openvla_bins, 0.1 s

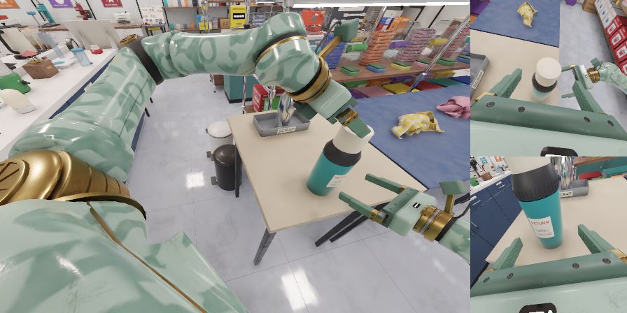R 335 84 426, -47 -37 80, 87 -36 34, 110. L 232 -87 336, 80 29 52, 18 71 -68, 100. Base. Camera 467, 0 -69 -72

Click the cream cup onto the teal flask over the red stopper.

131 130 122 128 128 128 254 123 126 124 128 128 128 233 128 128 128
